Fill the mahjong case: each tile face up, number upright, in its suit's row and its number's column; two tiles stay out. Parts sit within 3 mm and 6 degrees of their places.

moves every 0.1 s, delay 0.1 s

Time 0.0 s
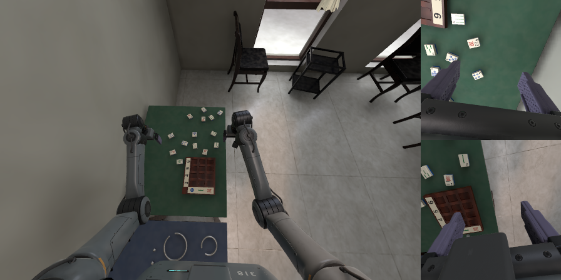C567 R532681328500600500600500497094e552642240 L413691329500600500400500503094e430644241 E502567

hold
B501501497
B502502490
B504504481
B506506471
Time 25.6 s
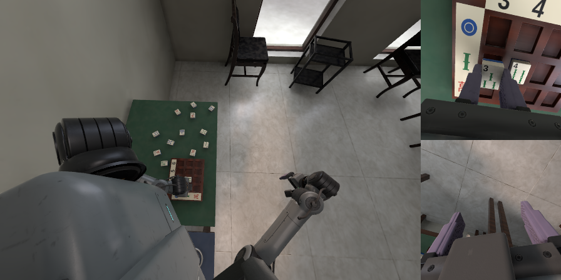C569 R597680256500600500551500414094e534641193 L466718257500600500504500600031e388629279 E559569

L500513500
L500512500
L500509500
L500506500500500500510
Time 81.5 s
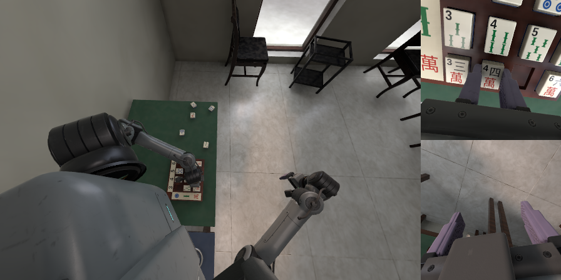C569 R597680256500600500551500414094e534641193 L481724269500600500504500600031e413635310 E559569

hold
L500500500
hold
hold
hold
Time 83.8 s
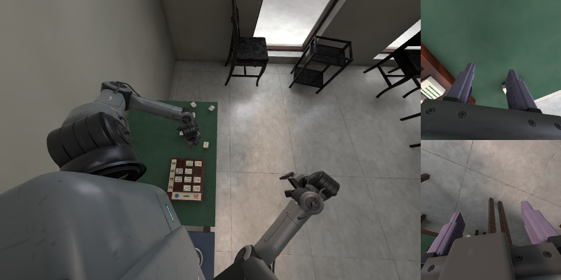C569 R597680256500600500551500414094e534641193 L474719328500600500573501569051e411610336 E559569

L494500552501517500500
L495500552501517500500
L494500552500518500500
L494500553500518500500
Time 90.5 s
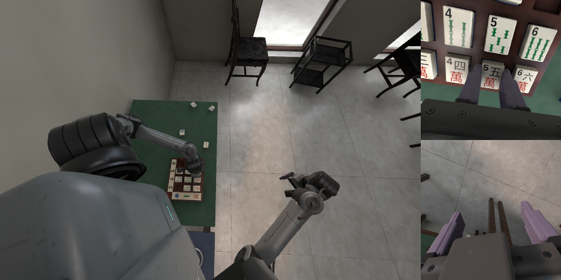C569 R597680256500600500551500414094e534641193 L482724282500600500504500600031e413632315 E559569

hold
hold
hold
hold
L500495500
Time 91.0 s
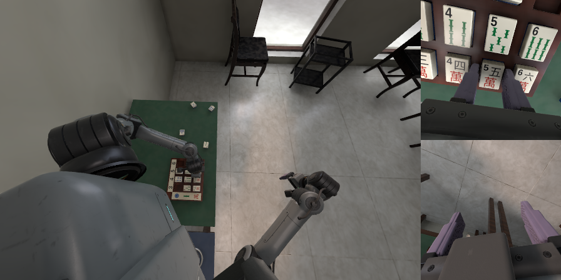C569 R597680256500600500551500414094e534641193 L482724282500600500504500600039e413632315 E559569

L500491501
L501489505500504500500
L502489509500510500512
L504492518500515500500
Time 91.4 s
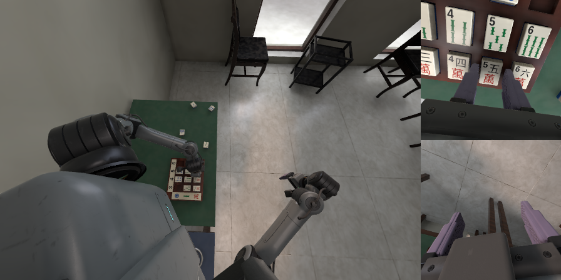C569 R597680256500600500551500414094e534641193 L482721282500600500507500600039e413632315 E559569

L504495525500517500500
L506497532500518500500
L506499537500519500500
L507500539500519500500
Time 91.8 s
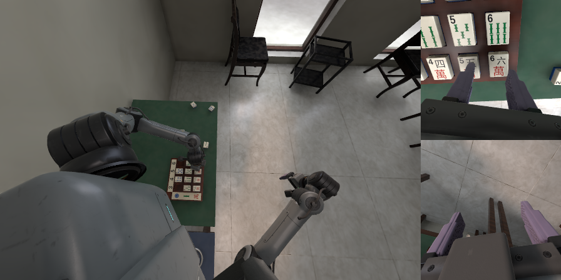C569 R597680256500600500551500414094e534641193 L484718295500600500535500594051e416626324 E559569

L507500539500519500500
L507500538500519500500
L507500539500519500500
L507500539500519500500
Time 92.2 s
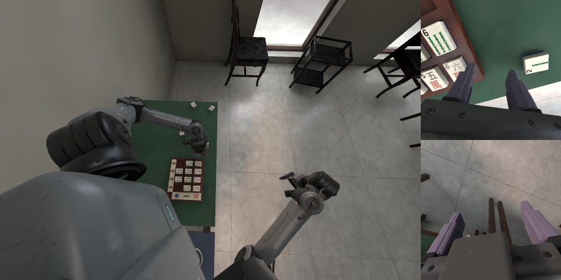C569 R597680256500600500551500414094e534641193 L487718310500600500558500582051e419622330 E559569

L507500539500518500500
L507500538500518500500
L507500539500519500500
L507500539500519500500
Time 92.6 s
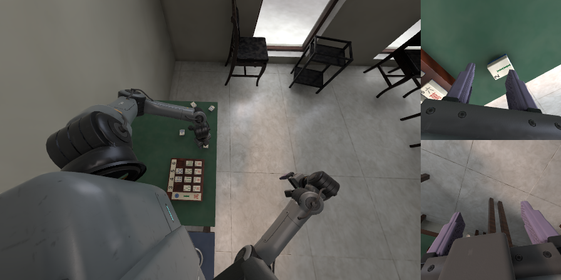C569 R597680256500600500551500414094e534641193 L490719327500600500578501562051e423618335 E559569

L507500538501519500500
L506500538501519500500
L506499539500519500500
L507499539500519500500
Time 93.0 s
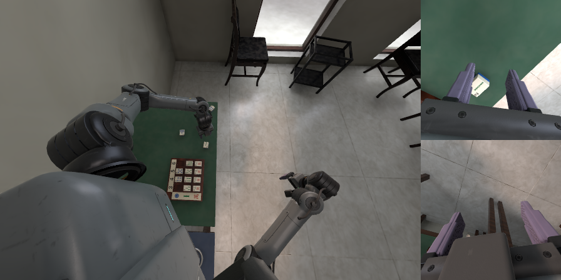C569 R597680256500600500551500414094e534641193 L493719344500600500593500537051e427615339 E559569

L507500538500519499500
L507500538500519499500
L507500539500519500500
L508500539500519500500
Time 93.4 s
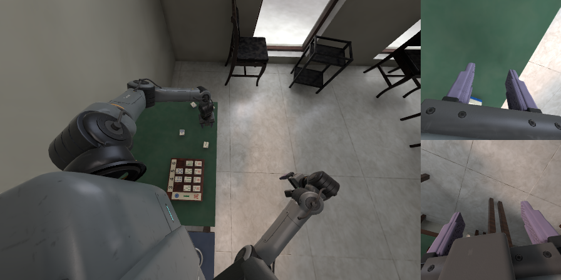C569 R597680256500600500551500414094e534641193 L496719362500600500600500509051e434613342 E559569

L507499538501519500500
L507496538501519500500
L507493539501519500500
L508487539500519500500
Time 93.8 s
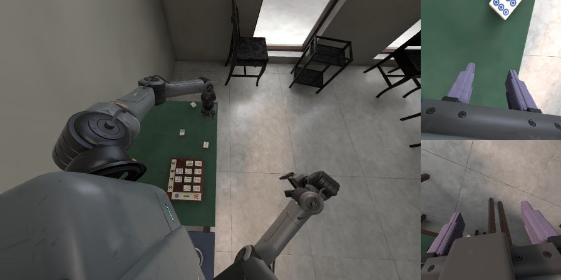C569 R597680256500600500551500414094e534641193 L499718379500600500598500480051e446611344 E559569

L507482538500518500500
L505482533500517500500
L503485526500516501500
L503489518501513500500
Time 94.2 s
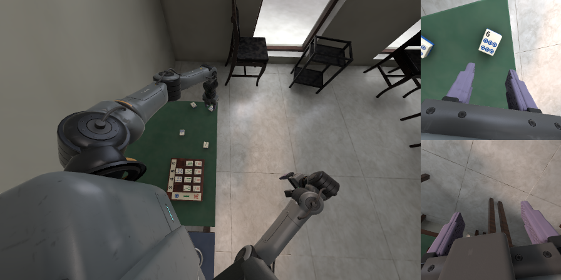C569 R597680256500600500551500414094e534641193 L502711395500600499589499454051e463605345 E559569

L503491512501510500500
L500493511501508501500
Re500500500 L502495508500506500500e508495499
L499497504e504494499
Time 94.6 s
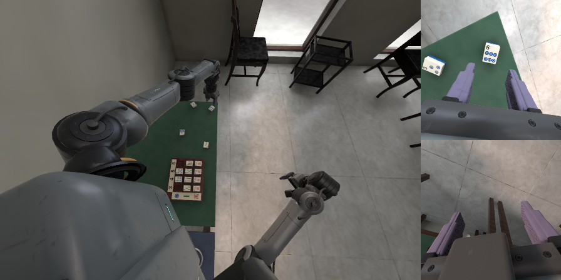C569 R597680256500600500551500414094e534642193 L504706401500600500580500439051e476602343 E559569

Le502496498
L496505497499501501500
hold
L500500501
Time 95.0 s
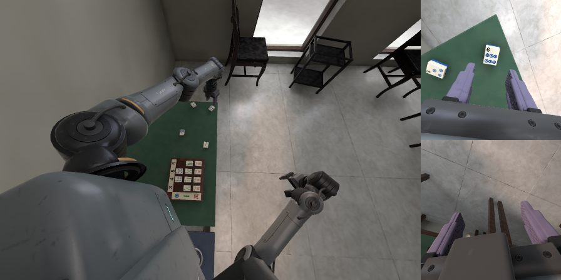C569 R597680256500600500551500414094e534641193 L504706402500600500578500437051e476601342 E559569

hold
hold
R500501500 L500501500
R500506500e500506500 L500506500e500506501
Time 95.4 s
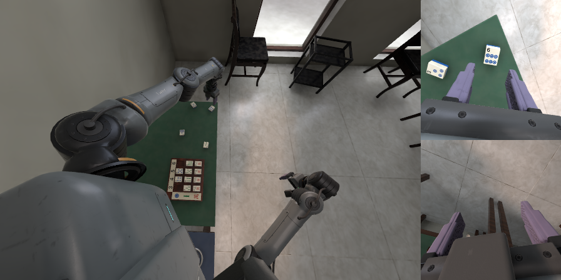C569 R597680256500600500551500414094e534641193 L504706402500600500578500437051e477601342 E559569

R500514500e500515500 L500514499e499514501
R499521500e500520500 L499522500e501521499
R500524500e500521500 L500525500e504524496
R501524500e499521500 L501524500e504523497
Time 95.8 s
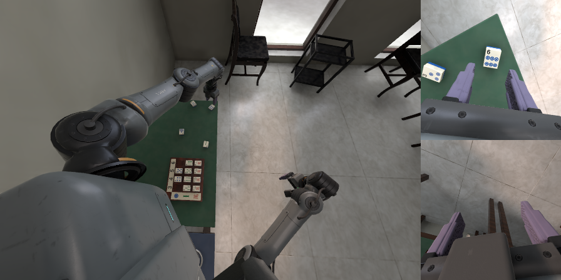C569 R600685257500600500551500414094e537646193 L506712402500600500578500438051e479606342 E559569

R500520500e500520500 L500520500e501520500
R499513500e501519500 L499513501e495514505
Re501511501 Le495506505
hold
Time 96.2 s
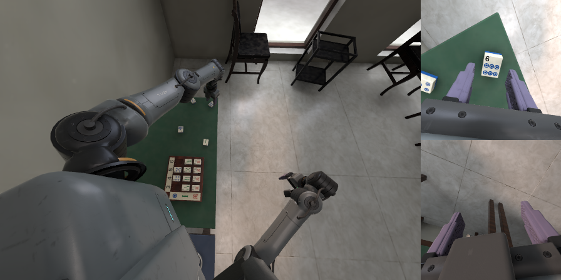C569 R597683258500600500551500414094e534645195 L503710404500600500578500437051e476604344 E559569

hold
hold
hold
L501507500
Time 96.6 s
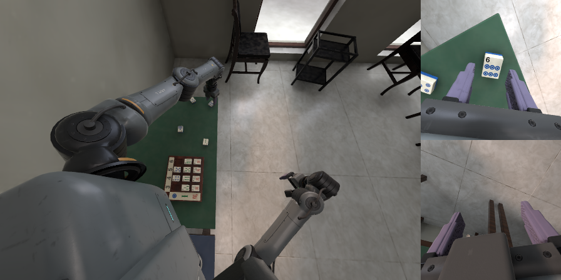C569 R596683258500600500551500414094e533645195 L502710404500600500578500437051e475604344 E559569

L502513500
L503515499
L500513500500500501460
L499510500500500501460
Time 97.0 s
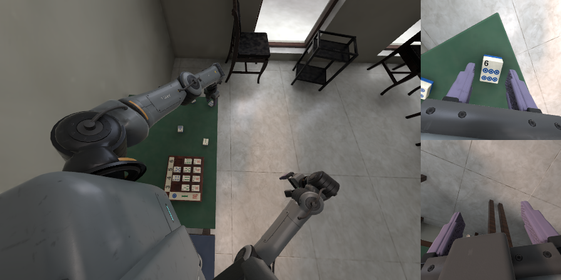C569 R596683258500600500551500414094e533645195 L503715404500600500578500437051e478609340 E559569

L500507500500500500460
L500504501
L500501501501500500460
L500500500500500500468
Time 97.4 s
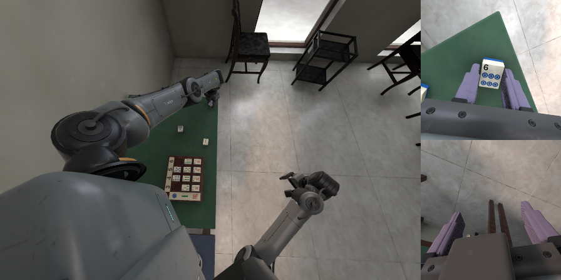C569 R596683258500600500551500414094e533645195 L502717404499600500578500437031e478610340 E559569

hold
hold
hold
hold
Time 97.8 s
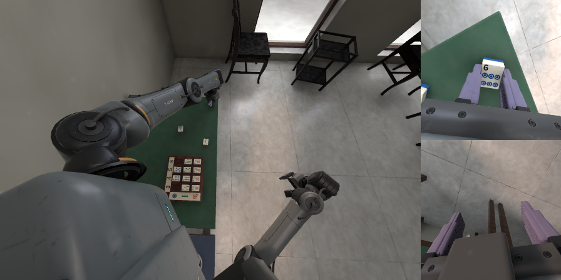C569 R596683258500600500551500414094e533645195 L502717404499600500578500437031e478610340 E559569

hold
L500493500500495500500e494487511
L499486499500489500500e486476520
L498481498500485500500e474471524
L496481491500483500500e464473525
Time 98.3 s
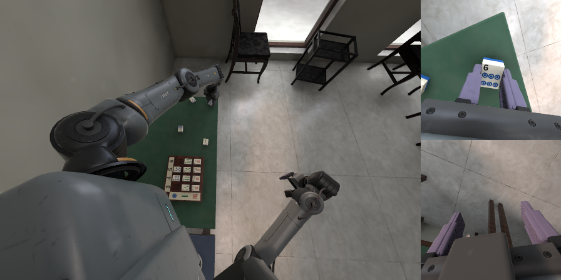C569 R596683258500600500551500414094e533645195 L502713404500600500584500446031e475605344 E559569

L492483483500482500500
L489485476500481500500
L486489468499481500500
L483494463499482500500
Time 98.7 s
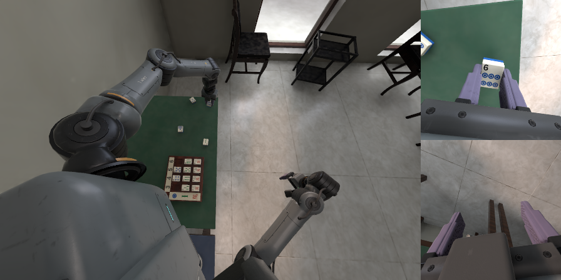C569 R596683258500600500551500414094e533645195 L497706393499600500597501476031e451593355 E559569

L483498462500482499500
L483499462499481499500
L483500462499481500500
L483500462499481500500
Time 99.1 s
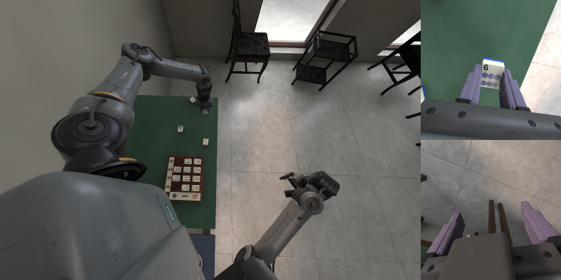C569 R596683258500600500551500414094e533645195 L491705379500600500600500501031e438591356 E559569

L483501462499481500500
L483501463500481500500
L482500463500481500500
L482500462499482500500
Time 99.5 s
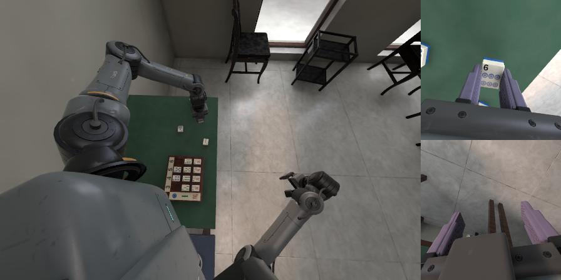C569 R596683258500600500551500414094e533645195 L483705362500600501596500529031e427589355 E559569

L483500463499482500500
L483500463500481500500
L483500463500481500500
L482501463500481500500
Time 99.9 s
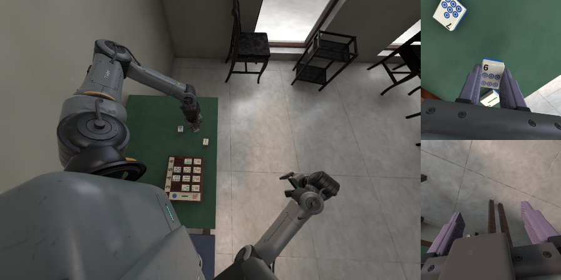C569 R596683258500600500551500414094e533645195 L474705344500600500581500558031e418587353 E559569

L482501463500481500500
L483500463499481500500
L483500463499481500500
L482500463500482500500
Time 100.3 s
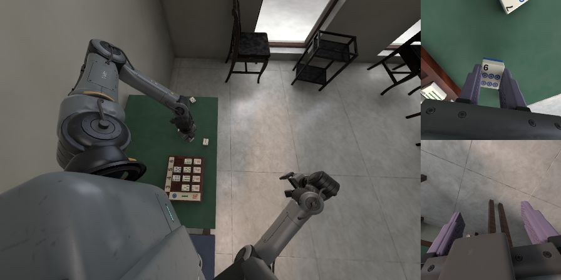C569 R596683258500600500551500414094e533645195 L466705327500600500561500579031e414586352 E559569

L482500463500482500500
L482500463500481500500
L483501463499481500500
L483502464499481500500
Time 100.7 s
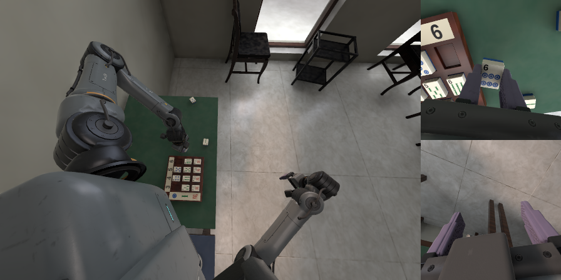C569 R596683258500600500551500414094e533645195 L459705313500600500539500592031e412587351 E559569

L484503467500481500500
L487503471500482500500
L491503480500485500500
L494502488500489500500
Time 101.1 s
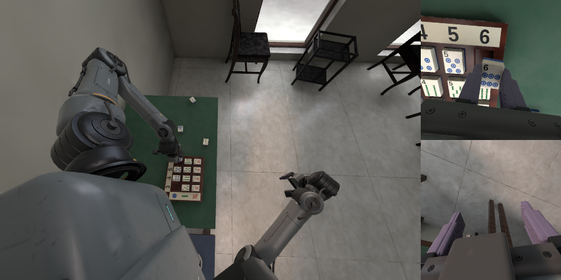C569 R596683258500600500551500414094e533645195 L453706299500600500512500599031e411591350 E559569

L497501494500494500500e502502500
L499500498500498500500e503500501
hold
hold
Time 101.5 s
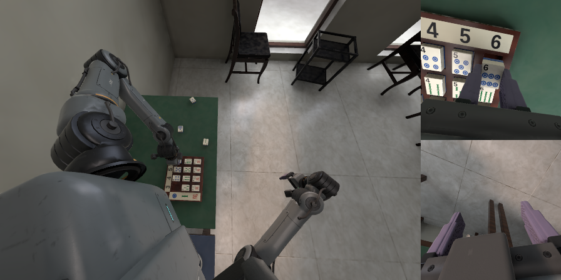C569 R596683258500600500551500414094e533645195 L452707297500600500504500600031e412593350 E559569

L500505500
L500511500
L500513500
L500511500
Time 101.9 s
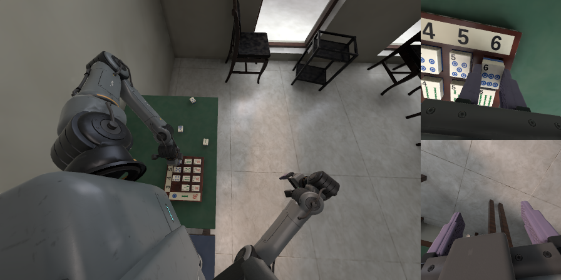C569 R596683258500600500551500414094e533645195 L452710297500600500504500600031e413594349 E559569

L500508500
L500506501500500500510
L500503500500500500508
hold
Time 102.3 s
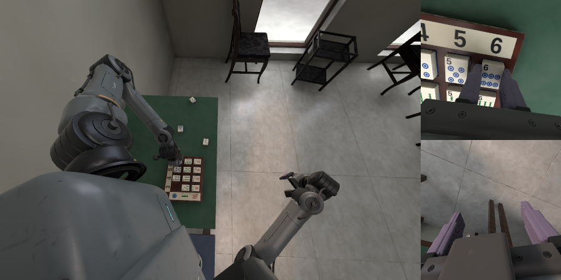C569 R596683258500600500551500414094e533645195 L452713297500600500504500600031e414596349 E559569

hold
hold
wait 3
L500495500
L500490501
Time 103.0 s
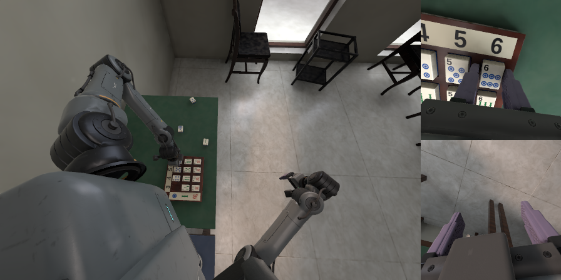C569 R596683258500600500551500414094e533645195 L452713297500600500504500600039e414597349 E559569

L501489506500502500500
L502490513500505500512
L503492523500508500500
L504494533500510500500
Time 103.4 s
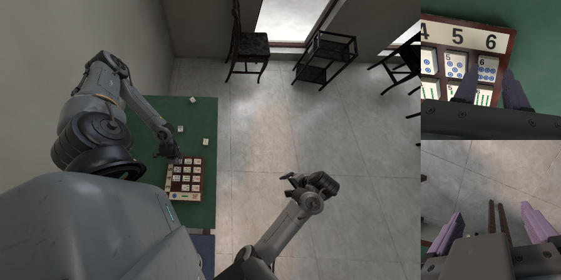C569 R596683258500600500551500414094e533645195 L452708301500600500510500600039e411591350 E559569

L506497543500511500500
L507499549500511500500
L507500552500511500500
L507500552500510500500
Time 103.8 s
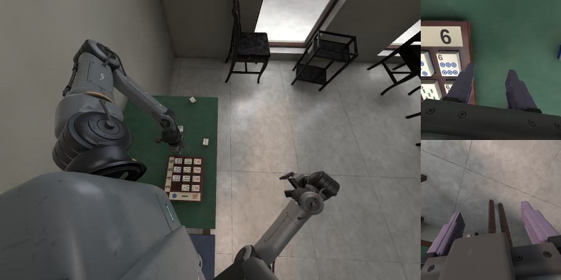C569 R596683258500600500551500414094e533645195 L455707318500600500524500597051e409585350 E559569

L506500551500510500500
L507500552500511500500
L507500552500511500500
L507500551500510500500
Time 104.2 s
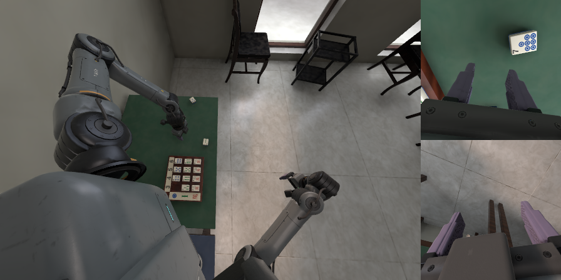C569 R596683258500600500551500414094e533645195 L458707341500600500539500592051e408581351 E559569

L508500551501510500500
L507500551501511500500
L507500551500511500500
L507500552500510500500
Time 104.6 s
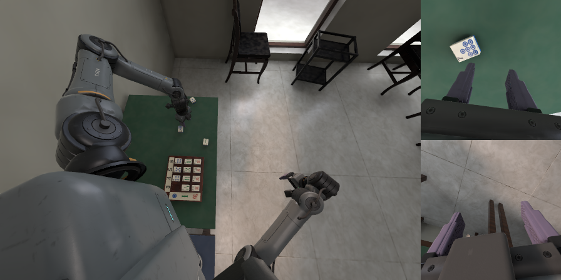C569 R596683258500600500551500414094e533645195 L461707363500600500554500584051e412583352 E559569

L507500552501510500500e521508506
L507500551501511500500
L508500552501511500500
L506503551500510501500
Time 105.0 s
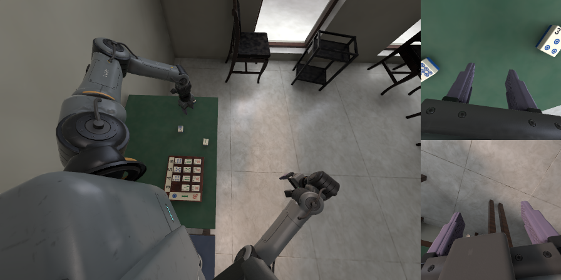C569 R596683258500600500551500414094e533645195 L464707386501600500567500574051e420587354 E559569

L506504547500510500500
L505505540501510500500
L502504529501509501500
L502503519501507501500
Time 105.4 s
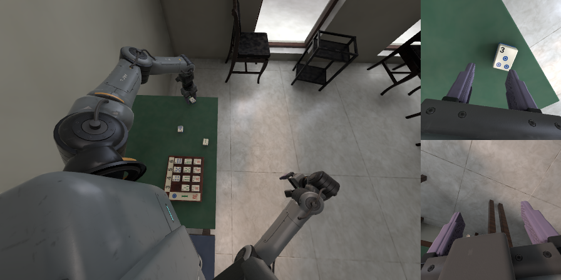C569 R596683258500600500551500414094e533645195 L467709408500600499579500561051e441596354 E559569

L501502510
hold
L499500501500500500500
hold
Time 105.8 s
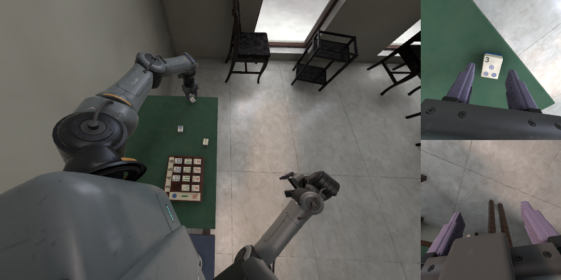C569 R596683258500600500551500414094e533645195 L468710412500600500582500558051e445598354 E559569

hold
L500506499
L500512500
L501515500
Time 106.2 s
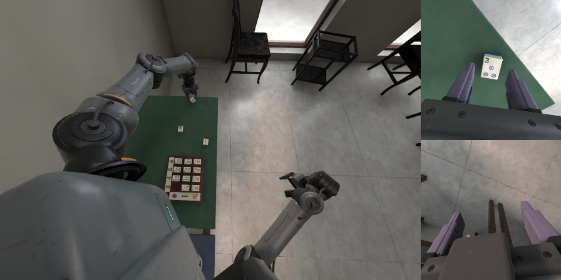C569 R596683258500600500551500414094e533645195 L467710412500600500582500558051e446599353 E559569

L501514500500500500460
L500510500501500500460
L499506500501500500460
L499503501500500500460
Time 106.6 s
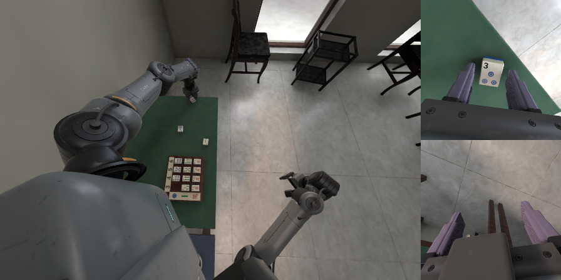C569 R596683258500600500551500414094e533645195 L468716412500600500582500557047e452604351 E559569

L500501501500500500468
hold
L500501499
hold
